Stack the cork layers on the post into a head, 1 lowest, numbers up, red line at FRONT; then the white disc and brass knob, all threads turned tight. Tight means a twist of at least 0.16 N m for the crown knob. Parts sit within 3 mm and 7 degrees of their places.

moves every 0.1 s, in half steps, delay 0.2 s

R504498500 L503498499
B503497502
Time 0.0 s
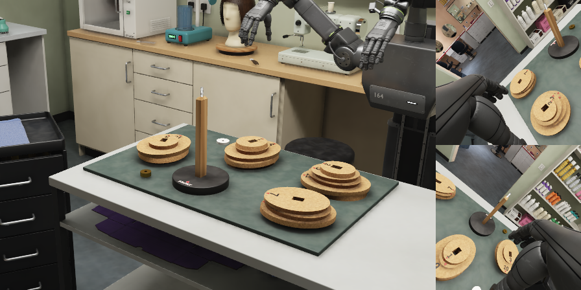C522 R534590708500600500433500426081t513490603i518589604m503590605r489590602l476588586e568564796 L607592652500600500567500574080t513510603i518411604m503410605r489410602l476412586e698550653

B512488507
L500500500 B523477513
R488506500 B533468517
R483508501 L485504502 B538464520
B538464520
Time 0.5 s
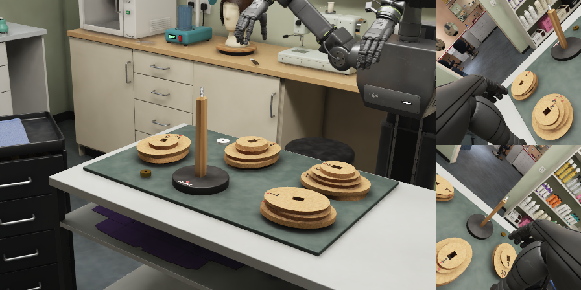C522 R525589702500600500435500424081t513490603i518589604m503590605r489590602l476588586e553564792 L599592649500600500565500576080t513510603i518411604m503410605r489410602l476412586e688551653

B533468518
B524476514
B513487508
hold
hold
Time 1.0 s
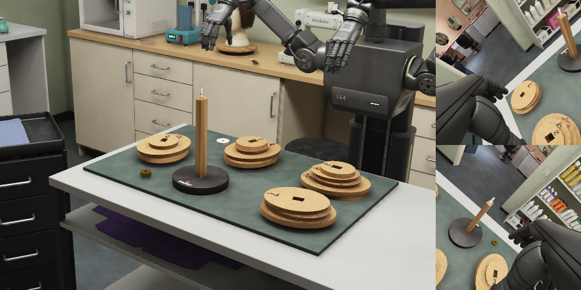C522 R503591692501600500440500420081t513490603i518589604m503590605r489590602l476588586e530564784 L581593643501600500560499580080t513510603i518411604m503410605r489410602l476412586e673551653

hold
hold
hold
hold
hold
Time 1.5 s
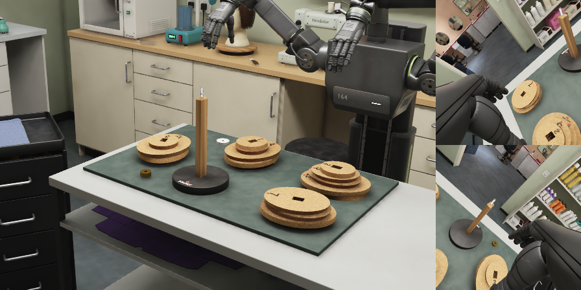C522 R505590692500600500440500420081t513490603i518589604m503590605r489590602l476588586e530564783 L582593643500600500560500580080t513510603i518411604m503410605r489410602l476412586e672551653

hold
hold
hold
hold
hold
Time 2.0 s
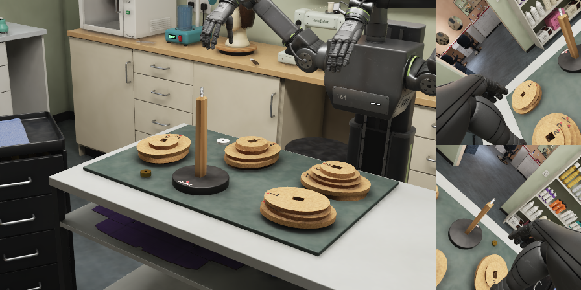C522 R505590692500600500440500420081t513490603i518589604m503590605r489590602l476588586e530564783 L582592643500600500560500580080t513510603i518411604m503410605r489410602l476412586e672550653

hold
hold
L502498497497502501500
L497494486492508505500
L490486470482514510500
L485478453472524515500
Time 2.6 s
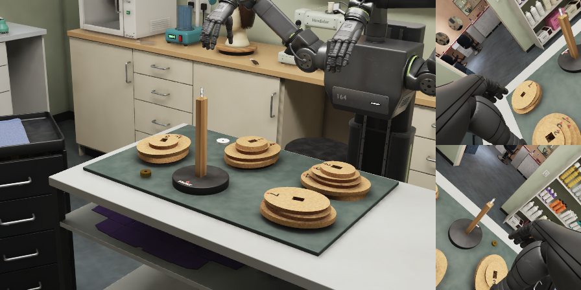C522 R505590692500600500440500420081t513490603i518589604m503590605r489590602l476588586e530564783 L582592643500600499560500580080t513510603i518411604m503410605r489410602l476412586e673551653

L480466438458534518500
L476456426444544522500
L475446419430552522500
L477436417415560520500
L483428421401566516500e550538470
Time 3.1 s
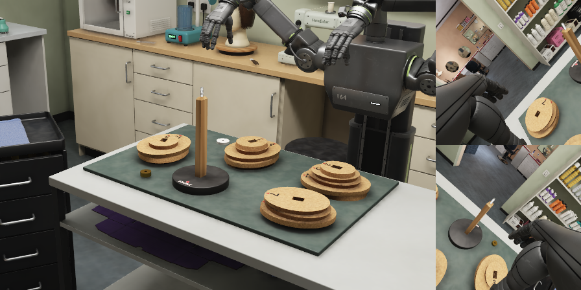C522 R505590692500600500440500420081t513490603i518589604m503590605r489590602l476588586e530564783 L577586631487596476574526562080t513510603i518411604m503410605r489410602l476412586e677554649

L490424433385570511500e555544468
L500428448372572505500e560550469
L508440468360572497500e561558467
L519458488351572489500e562564468
L530484509344568482500e563568471
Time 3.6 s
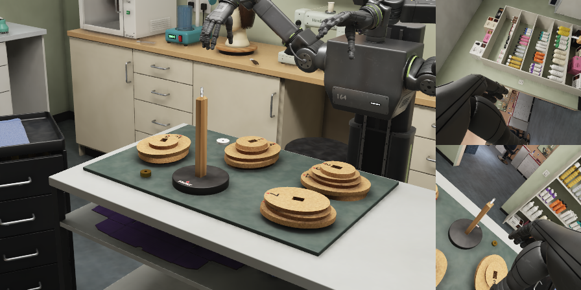C522 R505590692500600500440500420081t513490603i518589604m503590605r489590602l476588586e530564783 L573571615458558430585553492080t513510603i518411604m503410605r489410602l476412586e688563643

L539514524339566475500
L544546535339562470500
L552578537343558465500
L556604535348556459500e555570487
L563622528358552456500e552568492
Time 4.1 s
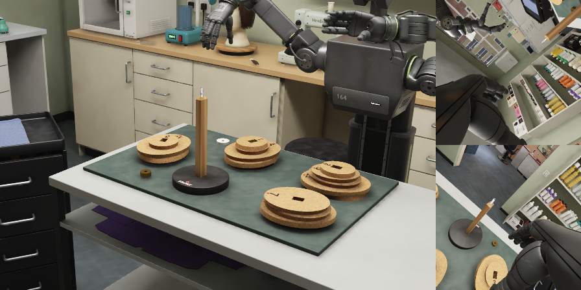C522 R505590692500600500440500420081t513490603i518589604m503590605r489590602l476588586e530564783 L579570618423481439563480426080t513510603i518411604m503410605r489410602l476412586e701576638

L567636518369548453500e547564496
L570640506383542453500e544560502
L568632497397538454500e537550504
L565620491412532456500e532544506
L558604487427528462500
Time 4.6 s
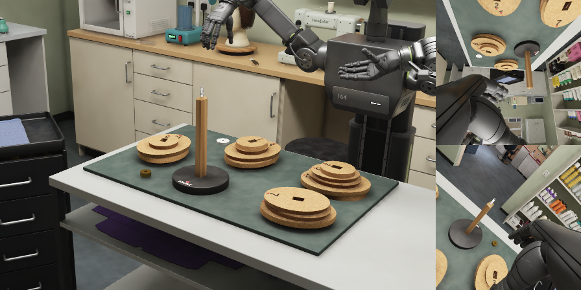C522 R505590692500600500440500420081t513490603i518589604m503590605r489590602l476588586e530564783 L590593623404474487529414457080t513510603i518411604m503410605r489410602l476412586e711589638

L550584489443522467500
L539562491459516475500
L525538494476508482500
hold
hold
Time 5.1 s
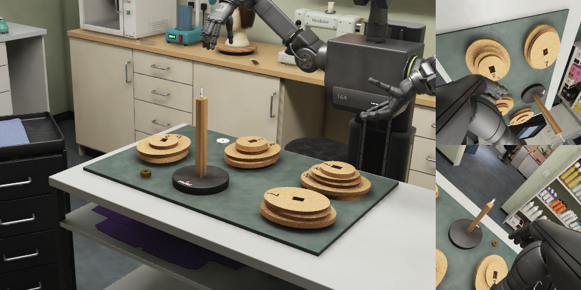C522 R505590692500600500440500420081t513490603i518589604m503590605r489590602l476588586e530564783 L600612622401497511503400497080t513510603i518411604m503410605r489410602l476412586e715595639

hold
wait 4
L502498504
hold
hold
hold
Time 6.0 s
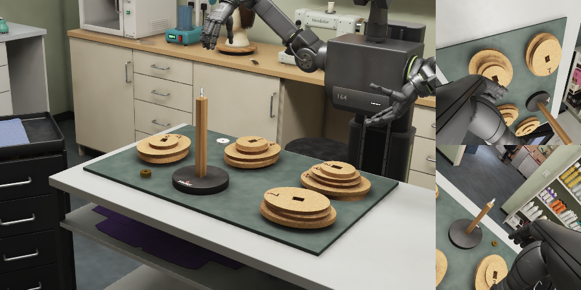C522 R505590692500600500440500420081t513490603i518589604m503590605r489590602l476588586e530564783 L601613621401500511500400500080t513510603i518411604m503410605r489410602l476412586e715595639

R504508500500494500500t500501500i500499500m500499500r500499500l500499500 Lt500499500i500501500m500501500r500501500l500501500
R509522496500484500500t500506501i500494501m500493500r500493500l500495503 Lt500494501i500506501m500507500r500507500l500505503
R515546491501468498500t500511501i500488501m500488500r500488500l500492504 Lt500489501i500512501m500512500r500512500l500508504
R524568484501452498500t500515501i500486501m500488500r500488500 L501498503t500485501i500514501m500512500r500512500
R530588479503436499500t500513500i500488500m500488500r500488500l501493503 Lt500487500i500512500m500512500r500512500l501507503
R536604476503424499500t500503500i500501500m500499500r500494500l501494502 Lt500492500i500505500r500507500l501507502
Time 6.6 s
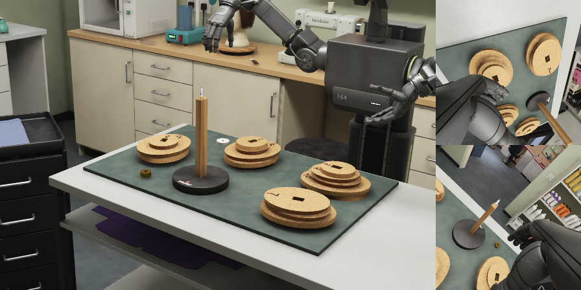C522 R507596690500600501452501412066t513500605i518578606m503579605r490579602l476581589e527568784 L601613622401500511500400500066t513500605i518422606m503421605r490421602l476419589e715595639

R540614473503418499500t500511500i500495500m500496500r500493500l500491502 Lt500490500i500505500m500504500r500507500l500509502
R541618472503416499500t500504500i500498500r500499500l500495501 Lt500497500i500502500r500501500l500505501
R541622472503414499500i500497500m500495500r500497500l500496500 Lt500496500m500501500r500504500l500504500
R541620472503416499500i500497500m500495500r500498500 Lt501482497i500509499m500507499
R540614473503420499500t501514498i500493499 Lt500501500i500502500m500502500r500502500
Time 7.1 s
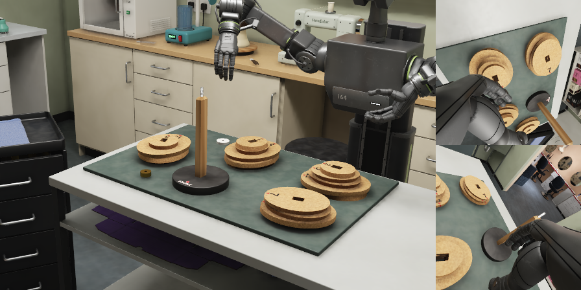C522 R513616685499600504499504400049t513511605i518571606m503573605r490571602l477572592e519578780 L601613622401500511500400500047t513489605i518430606m503428605r490429602l477428592e715595639

R538602477501426498500t500499500i500499500m500498500 Lt500495500i500504500m500503500r500501500
R531582481500440500500t500498500i500500499 Lt499510501i500497500
R523560486500456500500i500502500
R514536492500474500500
hold
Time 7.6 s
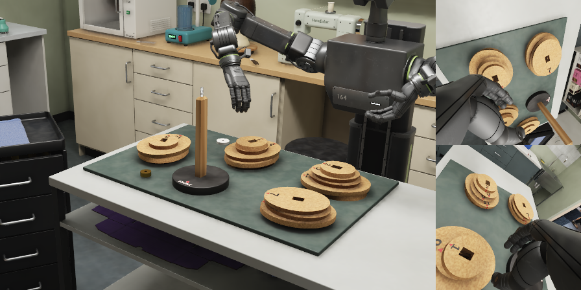C522 R520637680497600505548505412044t513512604i518569605m503569605r490569602l477571591e514585770 L601613621401500511500400500040t513486605i518434605m503432605r490431602l477430591e715595639

hold
hold
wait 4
R502498504
hold
hold
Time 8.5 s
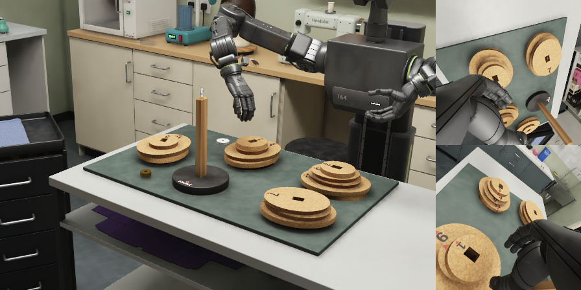C522 R522640679497600504555505417046t513510604i518569605m503569605r490569602l477571591e513586769 L601613622401500511500400500045t512490605i518432605m503432605r490431602l477430591e715595639

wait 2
R501496503m500499500
L502500501499502502500
Le498510496
R502496501 L502502504
hold
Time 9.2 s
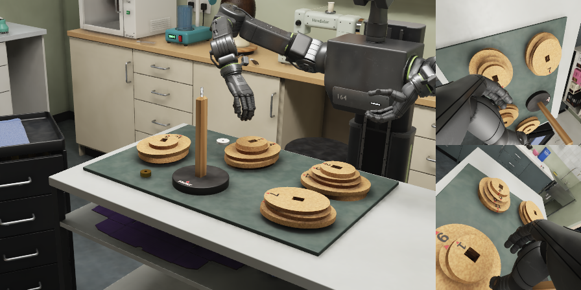C522 R522640680497600505555505417046t513510604i518569605m503568605r490569602l477571591e513586769 L601613622401500512500400500045t512490605i518432605m503432605r490431602l477430591e716596639

R502498501
hold
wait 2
R496498507500502500500 L502498501
R488494511499504502500
R476492520498508503500e504494519
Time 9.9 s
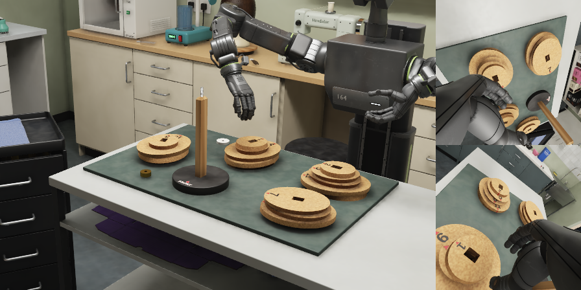C522 R522639680497600505555505416046t513510604i518569605m503568605r490569602l477571591e513586769 L601614622401499512501400500045t512490605i518432605m503432605r490431602l477430591e716597639

R463488529500510504500e506492528
R451486540500514504500e510490537
R442484551498518503500e512494548
R436482561498522503500e516494557
R433482569496524502500e518500566
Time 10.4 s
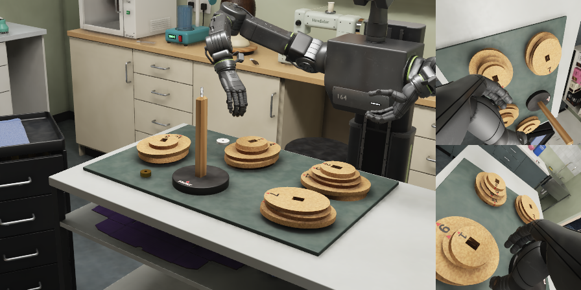C522 R512637686495600504547505412046t513510604i518569605m503568605r490569602l477571591e515585776 L601614622401499512501400500045t512490605i518432605m503432605r490431602l477430591e716597639

R431484577494524501500e519508568
R432488582494526499500e520518574
R437496586492526495500e522526575
R445504584489526491500e521536572
R454514577489522488500e519548568
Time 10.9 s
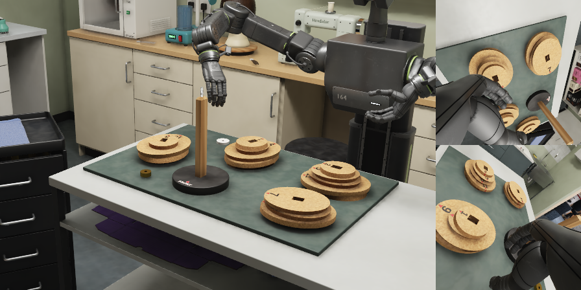C522 R499635702497600499530500405046t513510604i518569605m503568605r490569602l477571591e518588790 L601614622401499512501400500045t512490605i518432605m503432605r490431602l477430591e716597639

R466522566486518484500e515558559
R480532551485514483500e511568550
R494540532482508479500e503578533
R508546510483500478500e497584520
R522546488483494478500e487584501
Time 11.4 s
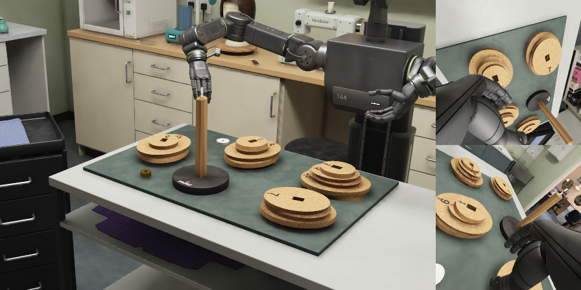C522 R493639712506599489519488403046t513510604i518569605m503568605r490569602l477571591e521600802 L601613622401499512501400500045t512490605i518432605m503432605r490431602l477430591e716597639

R536544466485486479500e485586483
R546538446486480482500e475584465
R556530429486474484500e471566449 Le497502498
R564520417490468489500e467548437 L502500501
R570510411493464496500e463530423
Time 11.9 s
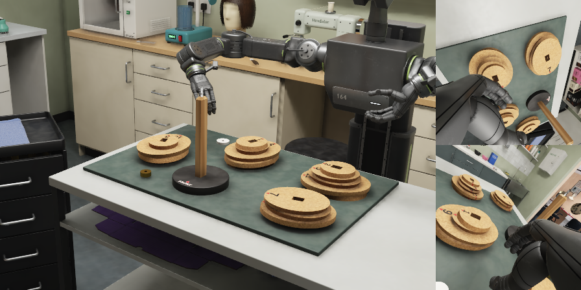C522 R501648703523595480527474407046t513510604i518569605m503568605r490569602l477571591e518616799 L601614622401500512500400500045t512490605i518432605m503432605r490431602l477430591e716596639

R572500411497462501500e463512413
R571492417499462506500e465492412
R568486425503462511500e470480415
R562482435505464515500e474464418
R556480445507466519500e478454422
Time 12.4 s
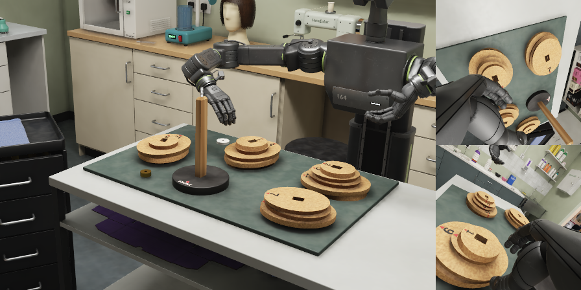C522 R515648687526595486551474418046t513510604i518569605m503568605r490569602l477571591e511619783 L601614622401500512500400500045t512490605i518432605m503432605r490431602l477430591e716597639

R545478455510470522500e485442429 Le498498499
R536478466510474525500e492436438
R525478475510478525500e497434448
R515478483510482525500e502434456
R507478488511486524500e504438463
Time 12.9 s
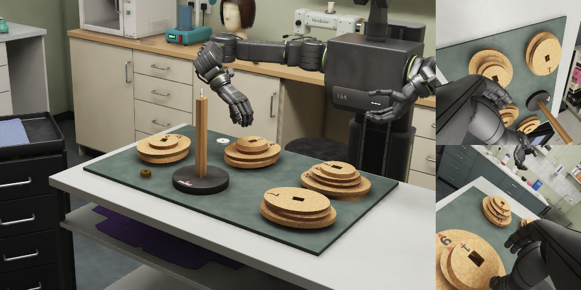C522 R522645679515599495567487427046t513510604i518569605m503568605r490569602l477571591e508608769 L601614622401500512501400500045t512490605i518432605m503432605r490431602l477430591e716597639

R501478494510490522500e506446468
R499480497509492520500e508450476
R497484501507494516500e508458484
R497486501504496512500e507466485
R498490503504498509500
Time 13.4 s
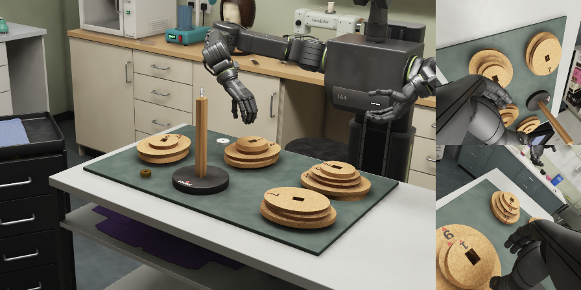C522 R522641677500600502574502433046t513510604i518569605m503568605r490569602l477571591e510597764 L601614622401499512501400500045t512490605i518432605m503432605r490431602l477430591e716597639

R499494502
hold
hold
hold
R508508503
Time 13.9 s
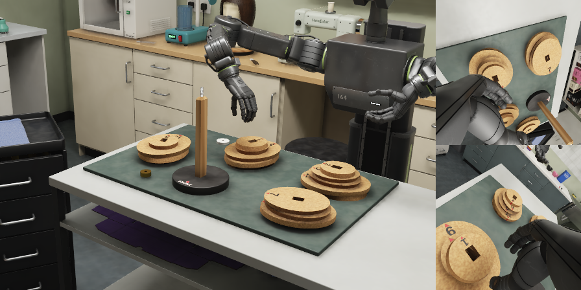C522 R522640677496600504574506433046t513510604i518569605m503568605r490569602l477571591e510594763 L601614622401499512501400500045t512490605i518432605m503432605r490431602l477430591e716597639

R518518502
R535538501
R550554499
R560570498
R563576497e497514486
R552572500e497514486
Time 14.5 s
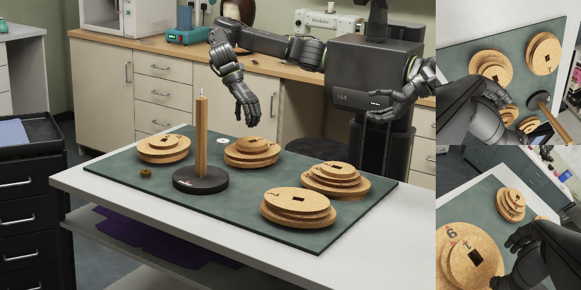C522 R527647677496600504574506433046t513510604i518569605m503568605r490569602l477571591e510596762 L601614622401499512501400500045t512490605i518432605m503432605r490431602l477430591e716597639

R538564500e497514486
R522550502e496516491
R511538502e497514493
R505524503e499508494
R502512501
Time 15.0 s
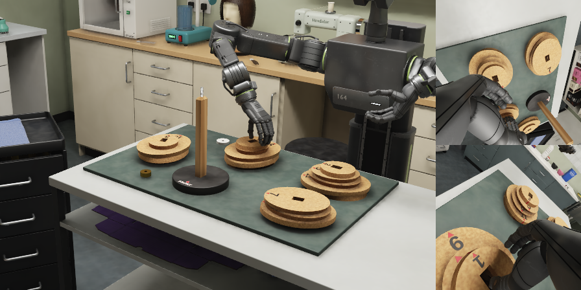C522 R536661677496600504574506433046t513510604i518569605m503568605r490569602l477571591e509599760 L601614622401499512501400500045t512490605i518432605m503432605r490431602l477430591e716597639

hold
hold
hold
Rt500503500i500497500m500497500r500497500l500496500 L501498503
Rt500505500i500495500m500495500r500495500l500494500 L501496503
Ri500495500m500495500r500495500l500494500
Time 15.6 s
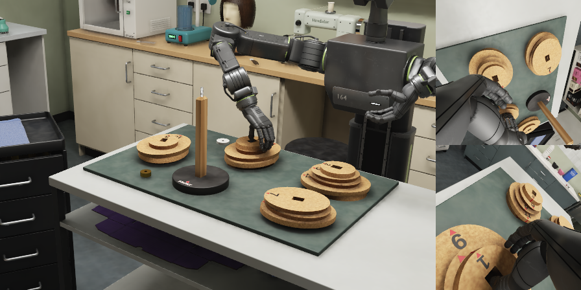C522 R536662676496600504574506433043t513511604i518567605m503567605r490568602l477569592e509599760 L601614622401499512501400500045t512490605i518432605m503432605r490431602l477430591e716597639

Rt500504500i500495500m500495500r500495500l500494500
Rt500504500i500495500m500495500r500495500l500494500
Rt500504500i500495500m500495500r500495500l500495500
Rt500504500i500496500m500494500r500495500l500495500
Rt500502500i500499500m500499500r500495500
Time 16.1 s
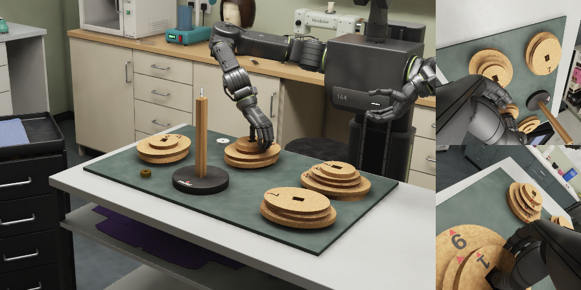C522 R536662676496600504574506433033t513516605i518561605m503561606r490561602l477560591e509599760 L601613622401499512501400500045t512490605i518432605m503432605r490431602l477430591e716597639

R501500503t500508499i500498500m500498499
Rt501514497i500495499m500498498
Rt501515496i500494498m500496498
R502496501t501515496i500492498m500494498r500497499
R502486501t500514497i500491498l500498500
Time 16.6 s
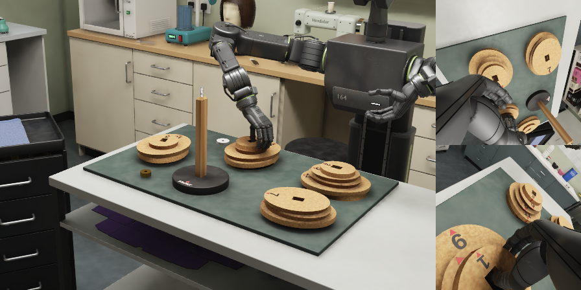C522 R536662677496600504574506433030t513518604i518560605m503561605r490557602l477557592e509599760 L601613622401499512501400500045t512490605i518432605m503432605r490431602l477430591e716597639

R502474497500504500500m500494499
R505452489500514500500 L500500504500498500500e498506496
R507432478500526500500 L495500508498494499500e496504495
R510412461499544502500 L482496517498484499500
R511398448499560502500e521428482 L468490529497470501500
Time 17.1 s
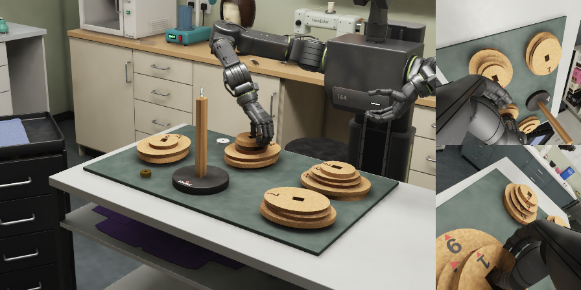C522 R536656675496600504570506429030t513517604i518559605m503560605r489556602l477555592e510597760 L601613622401500511500400500045t512490605i518432605m503432605r490431602l477430591e715598639

R515390439498574499500e530412471 L445484546496452502500e453444485
R516386432498582499500 L427478563494436501500e416418476
R516384430498584499500 L412474577493426503500
R514384429498586499500 L402470581493418507500
R514384429497586501500 L397464582492416509500e280352513
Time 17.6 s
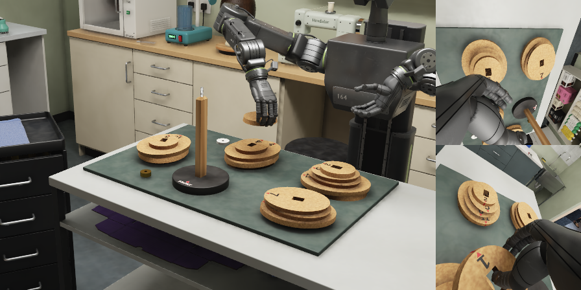C522 R539635662498600506529506404030t513517604i518559605m503560605r489556602l477555592e516580754 L590611629402502478497400503045t512490605i518432605m503432605r490431602l477430591e704586635

R517386428497588501500 L397464582491416511500e259350554
R517384428497588501500 L405468577492424509500e271362598
R520386427497588501500e592428421 L419476569492432505500e305386623
R520396423497586501500 L441482553495450504500e360422615
R523412418499586502500 L462488538496466502500e407452588
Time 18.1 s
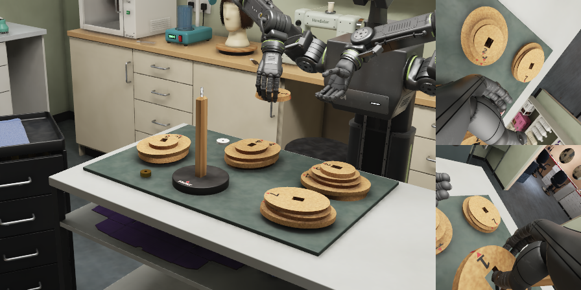C522 R541612648502600506470506405030t513517604i518559605m503560605r489556602l477555592e532560741 L570605642428496431497400508045t512490605i518432605m503432605r490431602l477430591e661557645

R523440411500582500500 L480494521499480502500e451476552
R526466410499576502500
R524490421499562502500
R519504439499548502500t499515497i499493499 L502500501500500500500
R512508462497530501500
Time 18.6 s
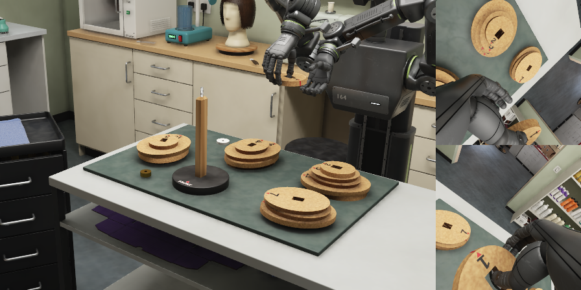C522 R546600630504600504425506435030t513517604i518559605m503560605r489556602l477555592e552556720 L566604646440495420497400509045t512490605i518432605m503432605r490431602l477430591e649551657

R506504483
R501502494
R500500500500502500500
hold
hold
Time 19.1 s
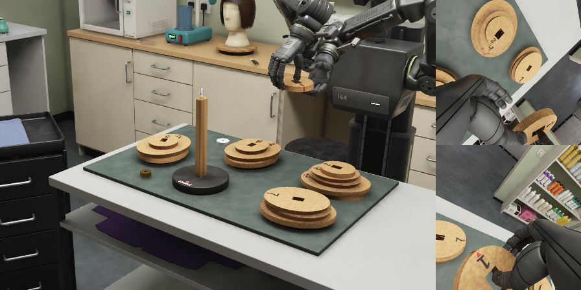C522 R547602625505600503417505445030t513517604i517560605m503560606r489556602l477555592e557559714 L566604646440495420497400509045t512490605i518432605m503432605r490431602l477430591e649551657

hold
hold
L496496495t500495500i500505500m500505500r500505500l500506500
L490494486501500498500
L479492473504500498500t500494500i500505500m500505500r500505500l500506500
L473492464t500495500i500505500m500505500r500505500l500505500
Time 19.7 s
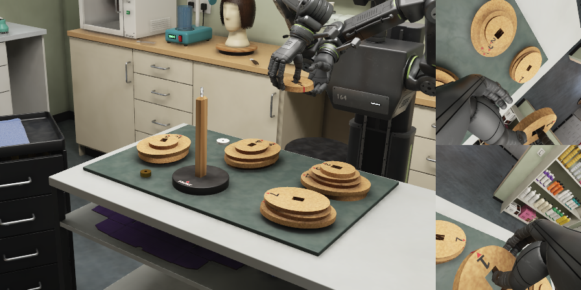C522 R547602625505600503417505445030t513517604i517560605m503560606r489556602l477555592e557559713 L565604645440495420497400509038t512487605i518435605m503436605r490435602l477434592e649551657

L472492461t500496500i500505500m500505500r500505500l500505500
L475494465t500496500m500505500r500505500l500505500
L482496477t500495500i500504500m500505500r500505500l500505500
Lt500495500i500504500m500505500r500505500l500505500
Lt500495500i500504500m500505500r500505500l500505500
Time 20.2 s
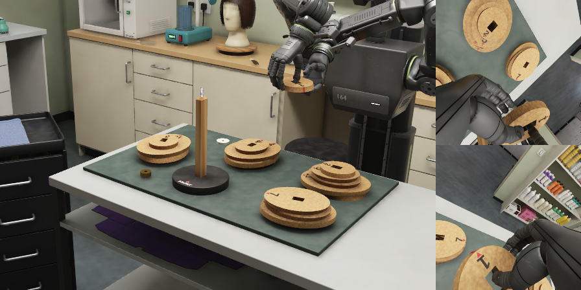C522 R547602625505600503417506445030t513517604i517560605m503560606r489556602l477555592e557559713 L559603638440497420496400507024t512480605i518442605m504444605r490443602l477442592e647554654

Lt500495500i500504500m500505500r500505500l500505500
Lt500495500i500504500m500505500r500505500l500505500
Lt500495500i500504500m500505500r500505500l500505500
Lt500495500i500505500m500505500r500505500l500505500
Lt500494500i500505500m500500499r500505500l500505500
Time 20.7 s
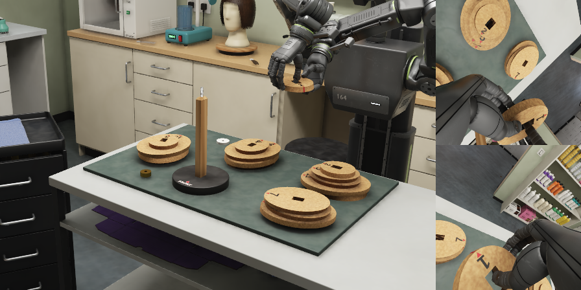C522 R547602625505600503417506445030t513517604i517560605m503560606r489556602l477555592e557559713 L559603638440497420496400507011t513473605i518448605m503450606r490450602l477450592e647554653

Lt500499499i500503500m500500499r500505500l500505500
Lt500492498i500502499m500502499l500502500
Lt501487495i500505498m500504499r500503499
Lt502482494i500506497m500505499r500503499
hold
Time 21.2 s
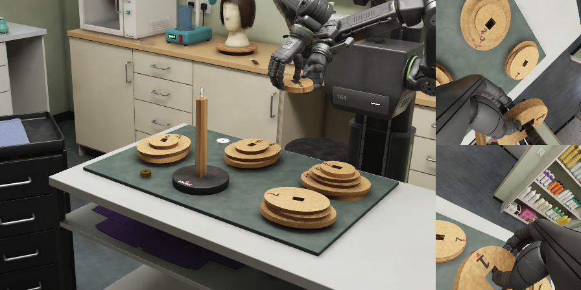C522 R547602625505600503417506445030t513517604i517560605m503560606r489556602l477555592e557559713 L559603638440497420496400507009t513472605i518450605m503451605r489454603l477455592e647554653

Lt501485494i499507497
Rt499511498i500494499m501496499r500499500 Lr501504498
Rt499504500i500498500m500499500
R502496501t500499500i500501500m500501500r500501500l500501500 Lt500485495i500507498
Rt500499500i500502500m500502500r500501500l500502500
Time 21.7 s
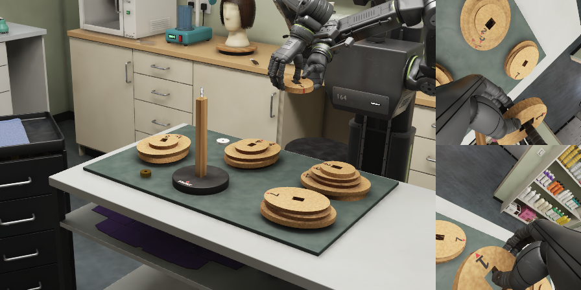C522 R547602625505600503417505445031t513516605i517560606m503560606r489556602l477555592e557559713 L559603638440497420496400507008t513472604i517450605m503452605r489454602l477454592e647554653

R503496502t500499500i500502500m500502500r500502500l500503500 Lr500502499
R502496504t500498500i500503500m500503500r500503500l500503500
R502494504t500495500i500506500m500506500r500508500l500507500
R502490504i500507500m500506500r500511500l500511500
R501482503
